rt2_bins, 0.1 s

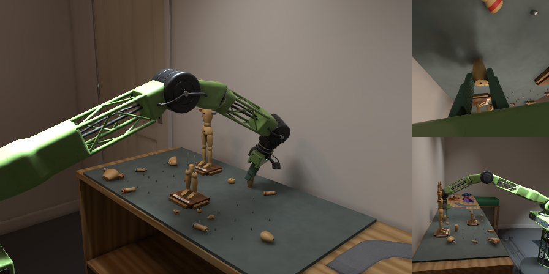R 1094 -58 888, -11 39 -91, -97 -26 0, 27. Base. Camera -25 -1042 1487, 64 71 -28, 75 -67 1

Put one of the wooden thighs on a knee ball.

0 124 129 136 128 128 128 255 128 128 128
